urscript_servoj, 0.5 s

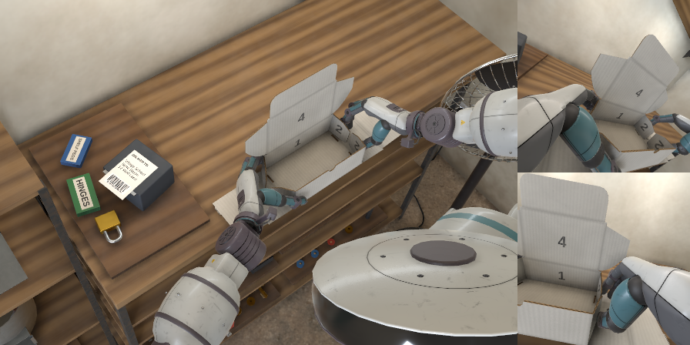R joints 83 97 -112 110 -50 -10 159, 513 -553 898, 33 34 -88, 94 -24 25, 38, tips 17 30 153, 29 87 154, 6 88 155. L joints 46 16 -73 100 -1 -28 112, 535 -326 899, -8 -91 -41, -99 11 -4, 119, tips 20 15 150, 30 -131 149, 7 -128 154. Torso joints 539. Base. Camera 26 310 2158, 37 -40 -84, -68 -74 5
servoj([1.4466, 1.6853, -1.9470, 1.9218, -0.8703, -0.1770, 2.7826]) # right
rq_move(174) # right
set_thumb([0.017, 0.030, 0.153]) # right
set_index([0.029, 0.087, 0.154]) # right
set_middle([0.006, 0.088, 0.155]) # right
servoj([0.8101, 0.2857, -1.2798, 1.7483, -0.0161, -0.4838, 1.9538]) # left
rq_move(0) # left
set_thumb([0.020, 0.015, 0.150]) # left
set_index([0.030, -0.131, 0.149]) # left
set_middle([0.007, -0.128, 0.154]) # left
set_torso([0.539])
set_base([0.000, 0.000, 0.0000])

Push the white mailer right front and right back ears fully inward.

servoj([1.2710, 1.7372, -1.7777, 1.9821, -0.6403, -0.2406, 2.4999]) # right
rq_move(166) # right
set_thumb([0.026, 0.026, 0.154]) # right
set_index([0.030, 0.088, 0.155]) # right
set_middle([0.006, 0.089, 0.155]) # right
servoj([0.8085, 0.2794, -1.2801, 1.7450, -0.0178, -0.4863, 1.9545]) # left
rq_move(21) # left
set_thumb([0.020, 0.008, 0.151]) # left
set_index([0.030, -0.129, 0.150]) # left
set_middle([0.006, -0.113, 0.155]) # left
set_base([0.000, 0.000, 0.0004])
